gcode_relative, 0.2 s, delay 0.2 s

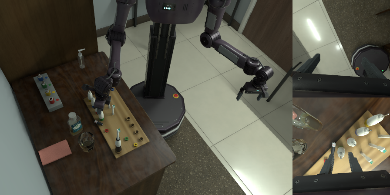R 454 -369 111, -3 -14 -99, -98 20 0, 37. L 375 457 106, 0 0 -100, 0 -100 0, 110. Base. Camera 1217 -239 1256, -59 8 -80, 4 100 7

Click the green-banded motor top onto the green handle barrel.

T1 G91 G1 X-0.1 Y0.1 Z-20.9
